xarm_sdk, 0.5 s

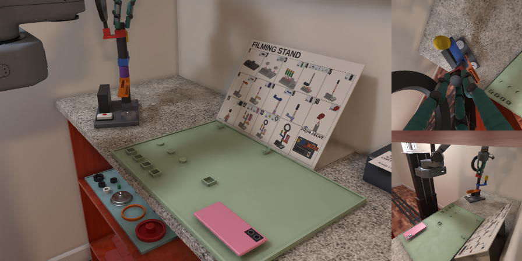R 488 324 1206, -14 15 -98, 94 -28 -18, 31. Camera -2 -810 1386, 52 74 -43, 82 -57 -1
arm.set_servo_cartesian([487.9, 323.7, 1206.2, -169.7, -5.7, 72.4])
arm.set_gripper_position(204)

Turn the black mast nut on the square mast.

arm.set_servo_cartesian([485.8, 323.0, 1211.3, -169.4, -5.2, 72.3])
arm.set_gripper_position(150)
